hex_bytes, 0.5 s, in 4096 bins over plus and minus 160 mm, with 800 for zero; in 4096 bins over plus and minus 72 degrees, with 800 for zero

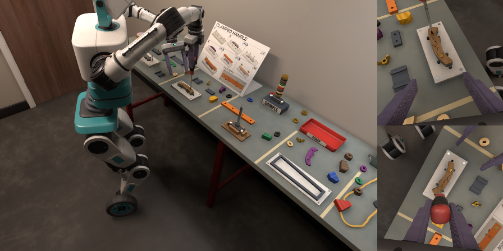R 54 688 1174, 0 100 0, 48 0 88, 33. L -19 818 1301, 26 82 -52, -89 0 -45, 90. Base. Camera 889, 3 70 72, 100 -5 0

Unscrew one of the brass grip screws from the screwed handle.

8148197FF7FD80815AFFF8008008008008008004B5800800800
